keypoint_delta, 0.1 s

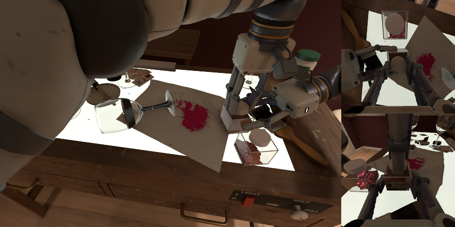R 184 303 304, -91 40 -12, -13 0 99, 56. L 164 255 302, 0 100 0, -100 0 -10, 36. Camera 333, 0 69 72, 100 0 0

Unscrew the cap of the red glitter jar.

R500501500499500511502500491 L500500500516501482483501519
